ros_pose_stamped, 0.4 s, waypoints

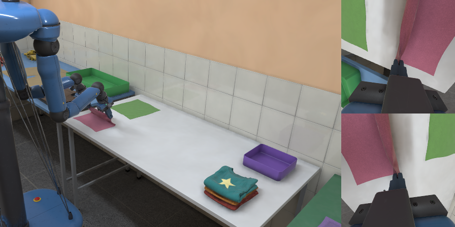R 503 -111 72, 37 0 -93, 93 2 37, 2. L 496 114 70, 37 1 -93, -93 -1 -37, 3. Base. Camera -638 -1684 953, 67 62 -40, 69 -72 5
right_pose: {position: {x: 0.5030, y: -0.1112, z: 0.0721}, orientation: {x: 0.687, y: 0.701, z: 0.135, w: 0.135}}
right_gripper: {position: 0.0022}
left_pose: {position: {x: 0.4962, y: 0.1138, z: 0.0699}, orientation: {x: -0.698, y: 0.691, z: -0.131, w: 0.134}}
left_gripper: {position: 0.0027}
base: {forward: 0.0000, left: 0.0000, turn_left: 0.000}

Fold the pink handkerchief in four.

right_pose: {position: {x: 0.5394, y: -0.1109, z: 0.0698}, orientation: {x: 0.696, y: 0.707, z: 0.087, w: 0.090}}
right_gripper: {position: 0.0043}
left_pose: {position: {x: 0.5329, y: 0.1141, z: 0.0681}, orientation: {x: -0.704, y: 0.699, z: -0.088, w: 0.089}}
left_gripper: {position: 0.0042}
base: {forward: 0.0000, left: -0.0001, turn_left: 0.000}
